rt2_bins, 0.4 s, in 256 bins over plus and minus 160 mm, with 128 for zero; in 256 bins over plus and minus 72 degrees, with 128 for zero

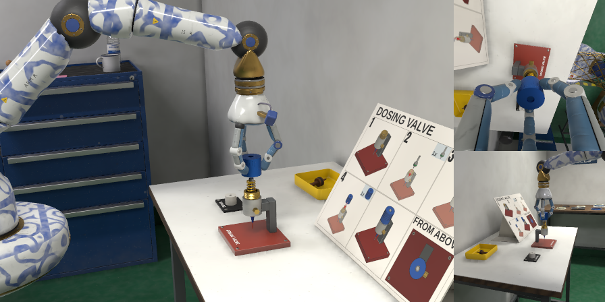R 593 -173 989, 0 0 -100, -88 47 0, 35, tips 0 -23 146, 23 14 146, -22 13 146. Camera 144 -1215 1351, 34 90 -28, 93 -36 -4

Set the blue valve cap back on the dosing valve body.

0 127 128 124 128 128 128 220 128 128 128 128 128 128 128 128 128
